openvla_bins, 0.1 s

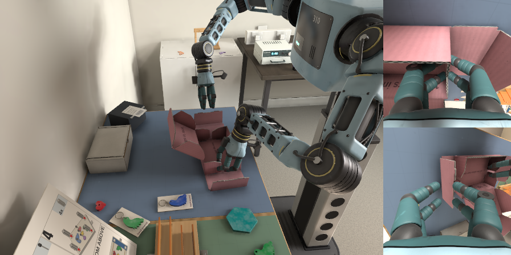R 65 -91 1098, 10 98 17, 13 16 -98, 22, tips 19 -20 130, 19 18 129, -19 18 130, -19 -19 130. L 111 138 932, -32 80 52, 16 58 -80, 0, tips 18 6 129, 19 -8 128, -19 -6 127, -19 7 127. Base. Camera 690, -2 -81 -59

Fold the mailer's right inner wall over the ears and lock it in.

128 139 139 112 130 127 73 128 127 129 128 128 128 128 128 128 128 127 128 128 128 128 128 128 128 0 128 128 128 128 128 128 128 128 128 128 128 128 128 128 128
